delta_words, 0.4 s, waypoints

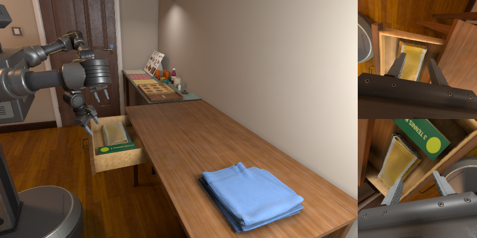R -427 529 1007, 22 90 37, -21 41 -89, 67. L -483 480 1338, 24 97 10, 89 -26 38, 51. Base. Camera 1353, 2 41 91, 100 -6 0

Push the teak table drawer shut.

R left 16 away 25 tipaway 17 cw 7 tipleft 6 close 3 L right 0 B500500500
